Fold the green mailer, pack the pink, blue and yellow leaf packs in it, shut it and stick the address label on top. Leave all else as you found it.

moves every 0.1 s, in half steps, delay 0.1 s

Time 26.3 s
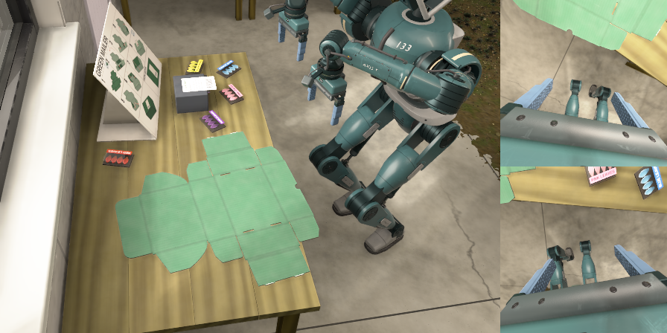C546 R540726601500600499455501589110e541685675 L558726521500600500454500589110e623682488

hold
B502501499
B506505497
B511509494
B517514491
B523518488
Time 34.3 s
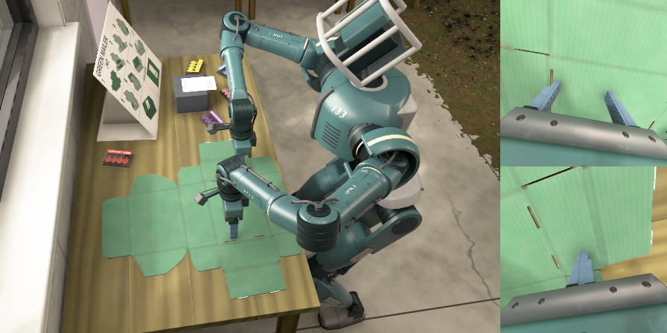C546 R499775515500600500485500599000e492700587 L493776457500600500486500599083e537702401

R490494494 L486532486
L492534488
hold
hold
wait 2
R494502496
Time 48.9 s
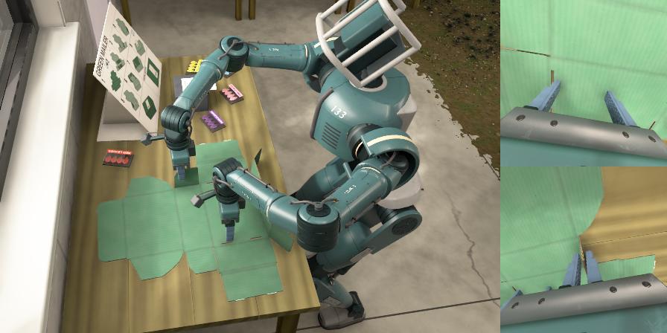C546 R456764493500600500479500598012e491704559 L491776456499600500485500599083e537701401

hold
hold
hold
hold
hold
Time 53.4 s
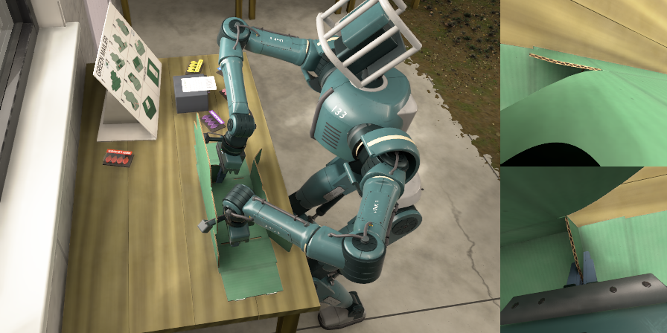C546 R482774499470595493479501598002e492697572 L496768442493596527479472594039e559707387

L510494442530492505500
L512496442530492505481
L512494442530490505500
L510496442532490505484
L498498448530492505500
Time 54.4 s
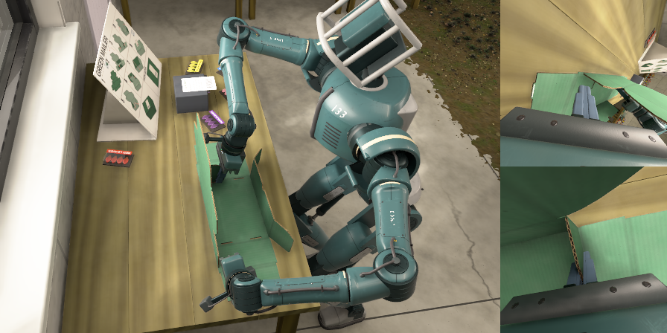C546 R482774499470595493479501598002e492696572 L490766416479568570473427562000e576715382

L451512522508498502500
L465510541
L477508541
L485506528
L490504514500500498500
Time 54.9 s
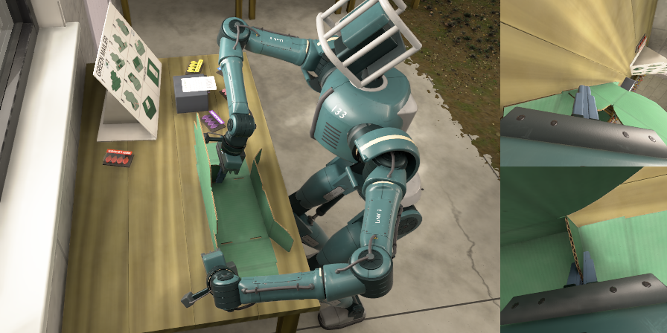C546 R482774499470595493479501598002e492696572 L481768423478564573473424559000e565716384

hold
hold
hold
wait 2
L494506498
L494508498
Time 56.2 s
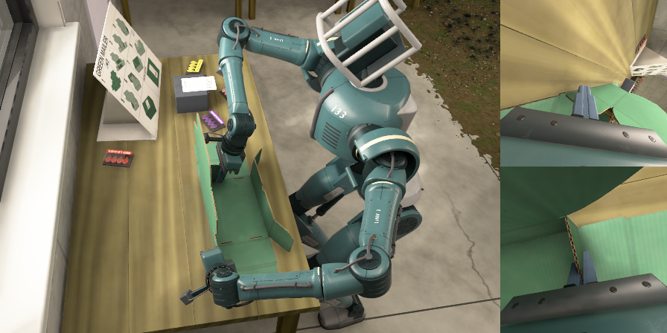C546 R482774499470595493479501598002e492696572 L481769424475564573473424558000e567716384

L538502513494482512500
L535504521496482512500
L531504529494484512500
L527504535486488508500
L519504541476492505500
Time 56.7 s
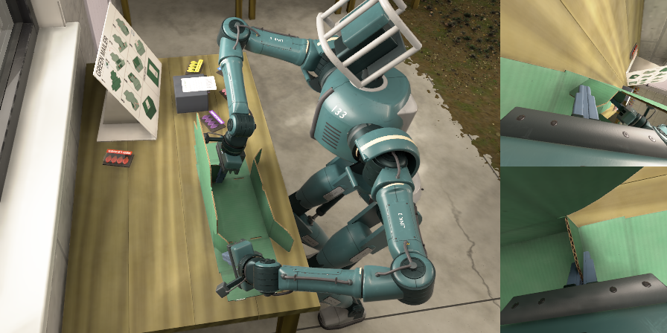C546 R482774499470595493479501598002e492697572 L492769429455563563473423558000e587717381

L509500546472496505500
L500498550472496505500
L492496548472496503500
L483494545470496503500
L479494541472498503500e436480506
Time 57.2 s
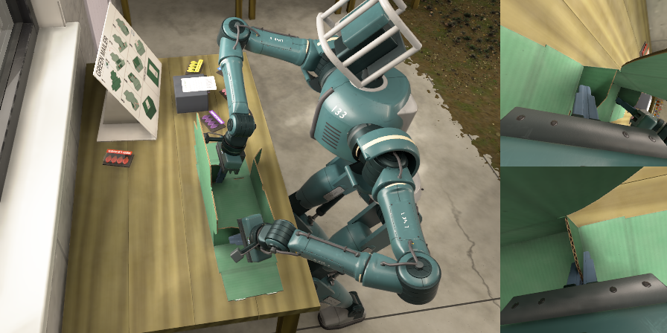C546 R482774499470595493479501598002e492697572 L495768441449574544473438574000e587716381

L475494535474500499500e428474508
L471496529476502497500
L469500525476504497500
L471504519476504497500
L474504513476504497500
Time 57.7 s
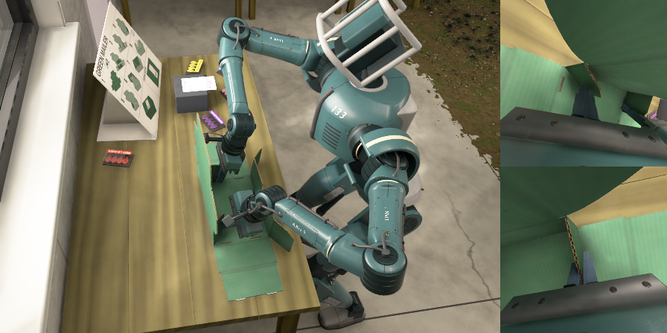C546 R482774499470595493479501598002e492697572 L488766450449582524474458587000e568711384

L480504505476504497500
L486502500476502497500
L492502500486502496500
L494504500
L496504498500500500500
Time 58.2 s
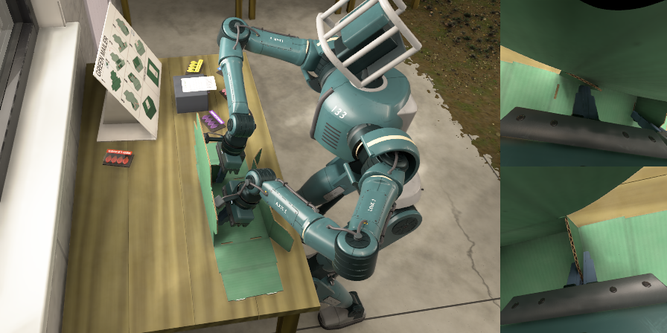C546 R482774499470595493479501598002e492697572 L485766452452587508476478594000e555706389

hold
hold
L506498500500502492500
L518490501499506482500
L530482503501508474500
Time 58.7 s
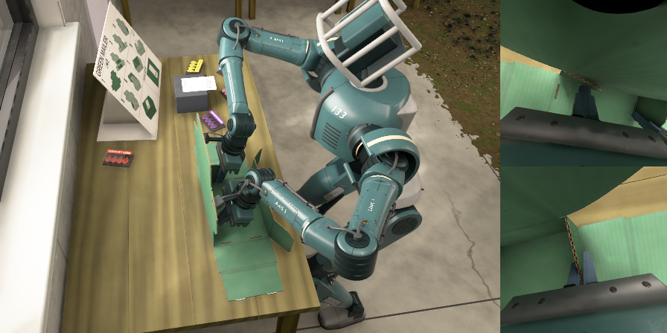C546 R482774499470595493479501598002e492697572 L485766452453588508476478595000e555706389

L544476501501510470500e508474502
L562468494499508478500
L580462489500504486500
L594464483502502490500
L597470481502502490500
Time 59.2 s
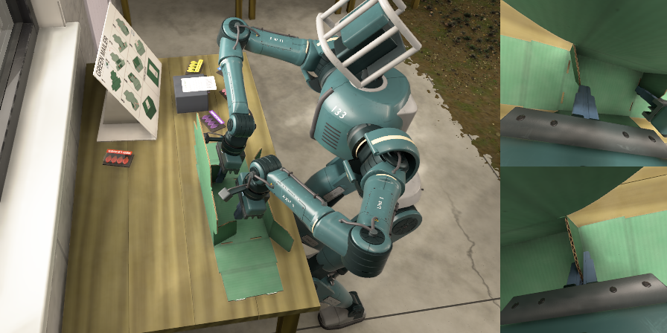C546 R482774499470595493479501598002e492697572 L500758451472595511478483596000e562702387

L601480479501502482500
L601492481501504474500
L594510483501504470500
L578526485501504472500
L546548489501502482500
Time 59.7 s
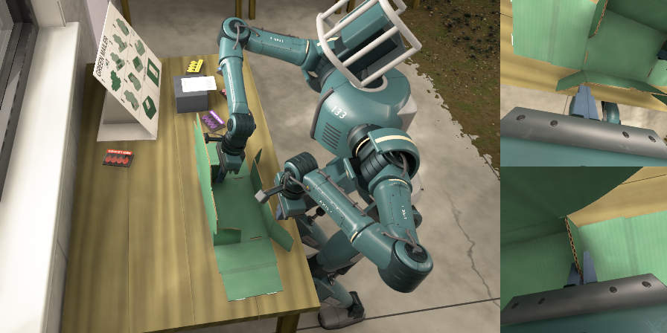C546 R482774499470595493479501598002e492697572 L528753446488599513478485597000e580707382

L514564494502500490500
L500558496
L496530498
L496510498
hold
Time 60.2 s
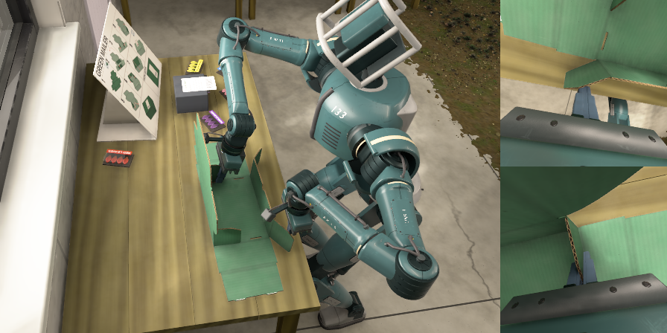C546 R482774499470595493479501598002e492697572 L534765445497599514478486597000e584712382

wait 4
L496500500
hold
L496500500
hold
hold
L491512482500502500500
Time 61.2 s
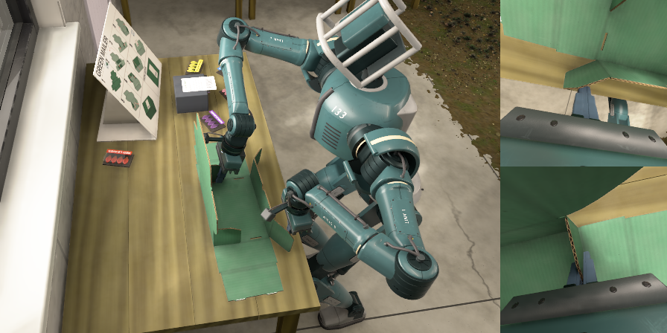C546 R482774499470595493479501598002e492697572 L534765445497599514478486597000e584712382

L485518466
L475514459
L465508459
L457504465
L451502476e474482503
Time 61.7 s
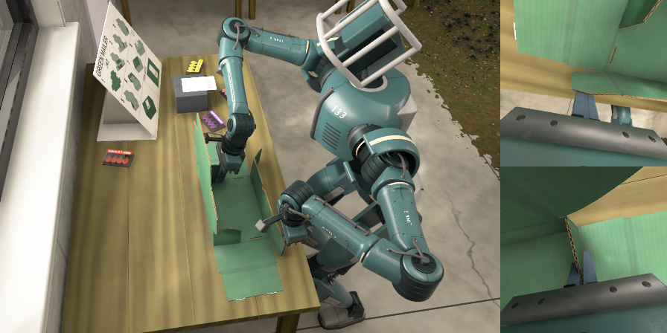C546 R482774499470595493479501598002e492697572 L529767437497599514479486597000e587714381

L448502490e460478503
L446500500
L446502512
L449502524
L457502537
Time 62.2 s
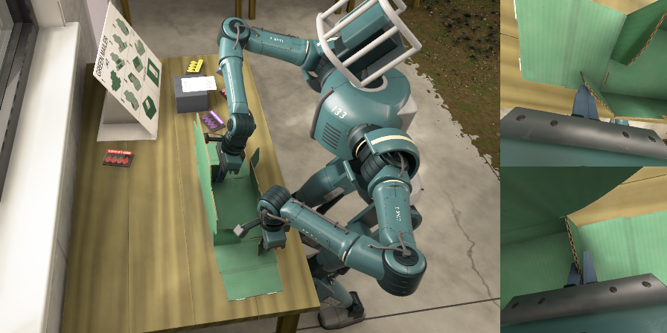C546 R482774499470595493479501598002e492697572 L516767435498599514479486597000e576709382

R496534504 L465502545
L475502547
L485502544
L495502544
L501502546e470486513
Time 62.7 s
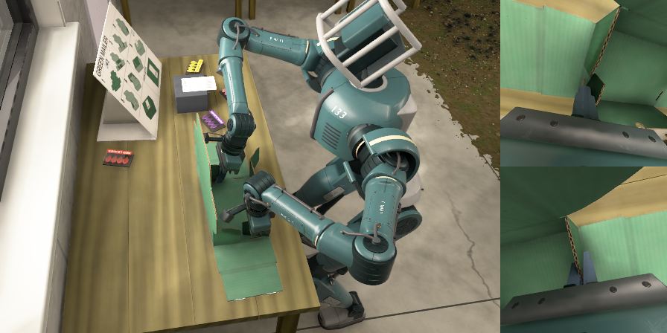C546 R482774499470595493479501598002e492697572 L509767446497599513479486597000e562705386

L507502542e474486513
L511502536e482490509
L515504528
L515504520
L510502512
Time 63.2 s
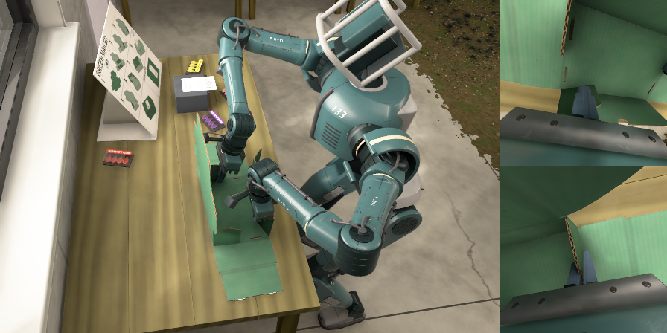C546 R482774499470595493479501598002e492697572 L512767456497599513479486597000e556703389

L506502508
hold
hold
hold
L494488492
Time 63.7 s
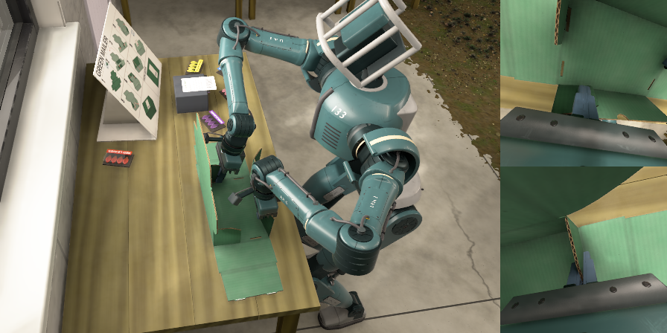C546 R482774499470595493479501598002e492697572 L514767458497599513479486597000e556702389

L487470482
L479450469498496500500
L475440455496492502500
L480446437494486504500
L485464420492482504500
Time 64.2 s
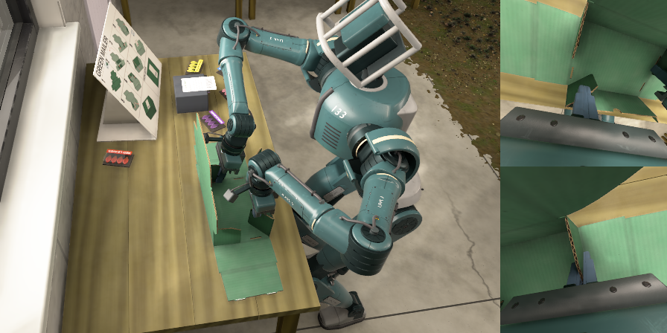C546 R482774499470595493479501598002e492697572 L510756451495599512475488596000e560700388

L491486402492480504500
L495506392492482504500e567522480
L496524390492484504500
L495538396492484502500
L495550398492484502500
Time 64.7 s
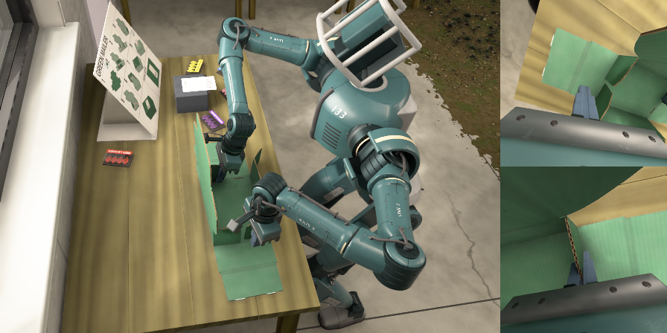C546 R482774499470595493479501598002e492697572 L509755424489599504460492591000e576705383

L493552400492484502500
L493554404492484502500
L493556412494486502500
L494556440496490502500
L497554470
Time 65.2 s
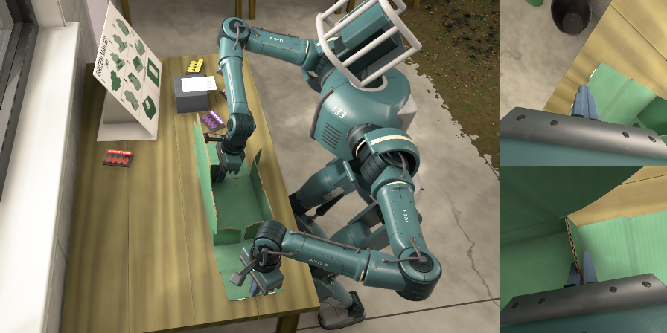C546 R482774499470595493479501598002e492697572 L508769399487599497448496585000e586713381

L498542492
L496528498498500500500
L496516500
hold
hold
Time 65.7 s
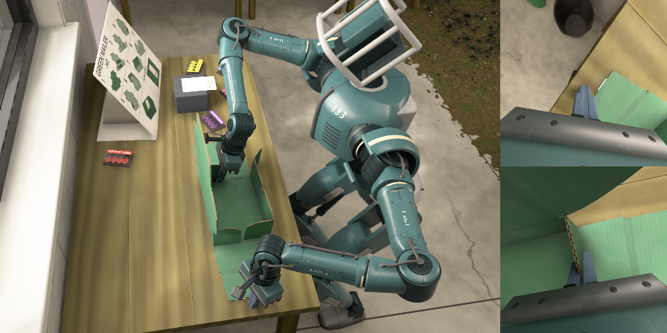C546 R482774499470595493479501598002e492697572 L508776397486599495447497585000e587715381

L500506514
L501504526502502498500
L501504528502502498500
L497502518
L496496512
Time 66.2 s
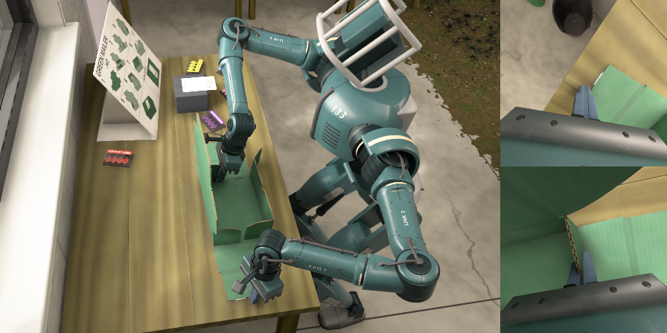C546 R482774499470595493479501598002e492697572 L509776400487599494447498585000e586714381

L496488512504500500500
L494476512516500503500
L492470514528502507500
L491466520536502507500
L489466526538500507500
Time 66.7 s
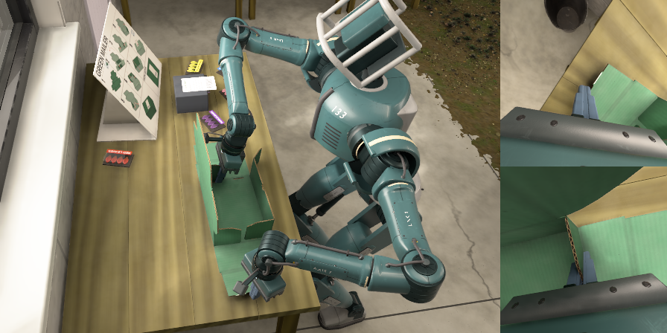C546 R482774499470595493478501598002e492697573 L509771401484599506447486584000e589715381

L487470534540500509500
L483476541540500509500
L475492545540502509500
L471506539538500509500
L471520533534500507500
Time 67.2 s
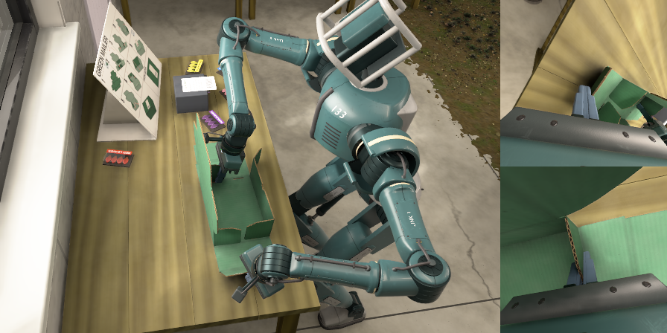C546 R482774499470595493479501598002e492697573 L505765410478589540450455574000e591716381

L473530527528500505500
L473540523520500503500
Re496518496 L477548527512500504500e476496499
Re498510492 L479532535504502506500
L481494529498504514512
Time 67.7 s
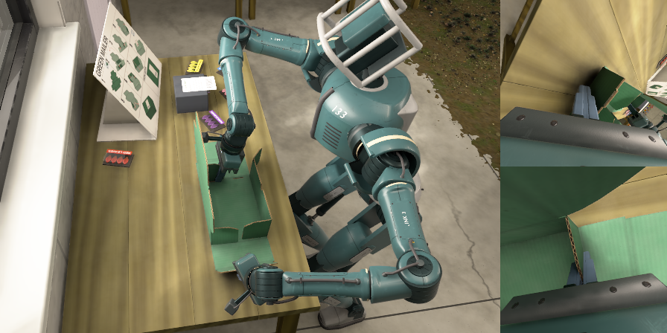C546 R482774500470595493480500598002e492697573 L500773416474578556453439563000e588716381

L491464520493506520500
L491454524491506524519
L489456534489506526500
L485462542489506526508
L486470548485508523500
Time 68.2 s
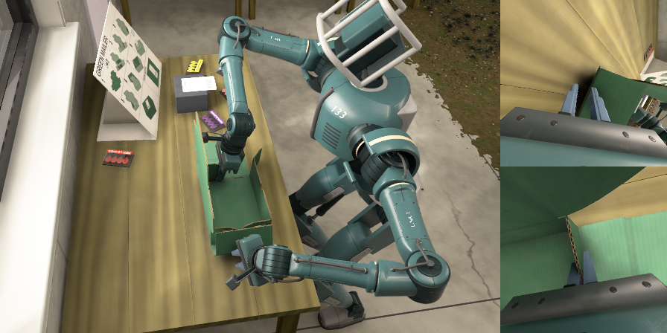C546 R482774500470595494480500598002e492696572 L498762423460576552469436570026e592716381

L484476555481510519511
L482486565482508513500
L480490571486506508509
L482496559486504502500
L487500544482502497500
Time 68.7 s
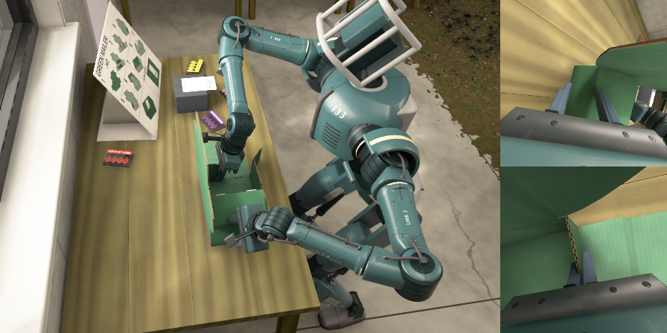C546 R482774500470595493480500598002e492696572 L494756439452576543482443581045e587714381

L491510530474502493500e442468508
L495518516468502491497e444464510
L496526504464500491500
L498532498462500491494
L498534496462500491500
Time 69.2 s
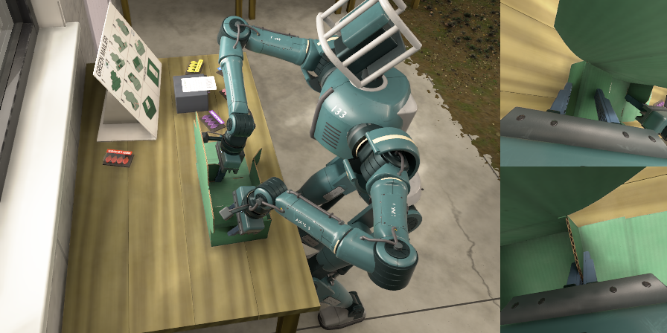C546 R482774500470595494480500598002e492696572 L492759445457587522481467593039e573706383

L498536492462498489495
L498534490464498491500
L498534488468500493500
L498536490478500499500
L498538490490498504497
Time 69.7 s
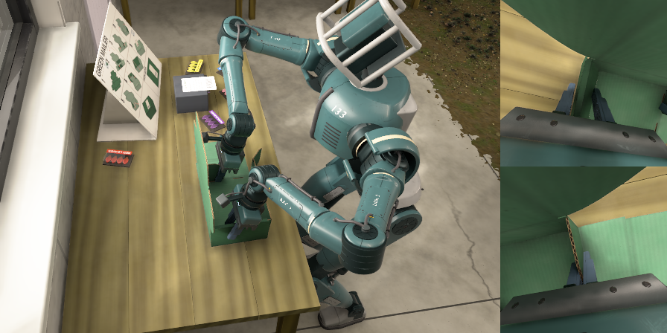C546 R482774500470595493480500598002e492696572 L493766444462592494480498598032e558701389

L500534492e496504502
L500526492500500500492e500504500
L498514492
L498506490500500500488
L498504488
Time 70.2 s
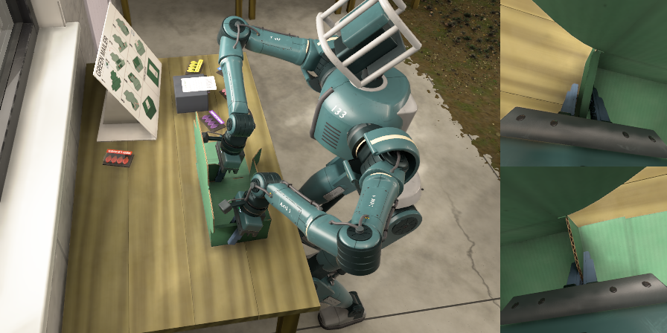C546 R482774499470595493480501598002e492696572 L493772443460591493480499598018e557702389

R500534500502496496500 L498506486498498498492
hold
hold
L496506492500498498497
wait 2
L496516494
L496526496
L496538496
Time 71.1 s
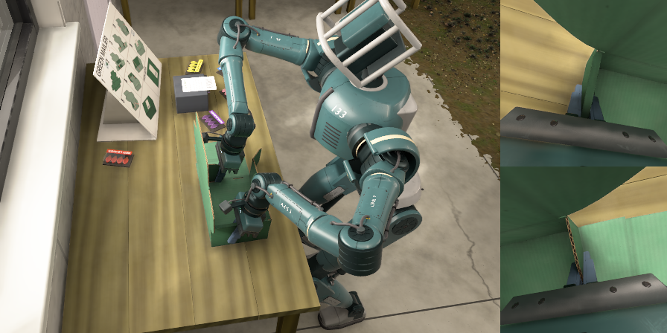C546 R482774499470595493480501598002e492696572 L493772442460591492480500598009e557703389

L496548496
R500534498 L496556496500500498507
L498558496
L498554496
hold
